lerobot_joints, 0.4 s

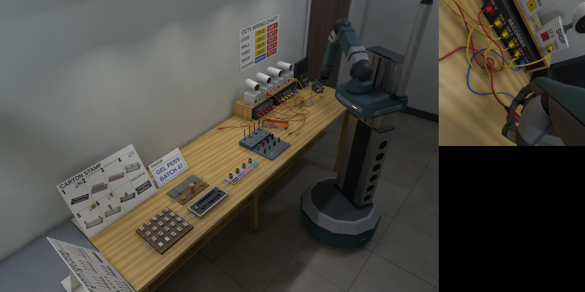R joints 104 57 107 -15 -40, -75 -511 82, -38 8 -92, 30 -93 -20, 0, tips 16 36 105, 19 56 107, 6 45 63. Torso joints 778. Base. Camera 1322 1300 1243, -25 -77 -59, -94 35 -6
{"j1.pos": 103.7, "j2.pos": 57.3, "j3.pos": 106.8, "j4.pos": -15.1, "j5.pos": -39.7, "grip.pos": 0, "thumb_x.pos": 16.1, "thumb_y.pos": 35.5, "thumb_z.pos": 105.5, "index_x.pos": 19.3, "index_y.pos": 56.0, "index_z.pos": 107.3, "middle_x.pos": 6.2, "middle_y.pos": 44.9, "middle_z.pos": 62.9, "t1.pos": 777.9, "forward.pos": 0.0, "left.pos": 0.0, "turn_left.pos": 0.0}

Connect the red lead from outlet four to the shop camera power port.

{"j1.pos": 98.7, "j2.pos": 54.8, "j3.pos": 103.2, "j4.pos": -3.8, "j5.pos": -69.1, "grip.pos": 0, "thumb_x.pos": 20.1, "thumb_y.pos": 50.5, "thumb_z.pos": 98.5, "index_x.pos": 20.9, "index_y.pos": 43.0, "index_z.pos": 99.1, "middle_x.pos": 6.2, "middle_y.pos": 45.0, "middle_z.pos": 62.8, "t1.pos": 777.9, "forward.pos": 0.0, "left.pos": 0.0, "turn_left.pos": 0.0}
